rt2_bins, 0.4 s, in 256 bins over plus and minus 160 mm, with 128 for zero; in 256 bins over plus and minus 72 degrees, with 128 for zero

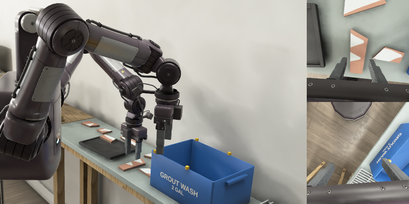R 449 -105 271, 0 0 -100, 31 95 0, 110. L 387 310 56, 0 -1 -100, 60 -80 0, 50. Base. Camera 290 -1174 695, 11 96 -27, 99 -10 5

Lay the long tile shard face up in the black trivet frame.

0 128 128 128 128 128 128 0 128 128 104 128 128 128 139 128 128 128
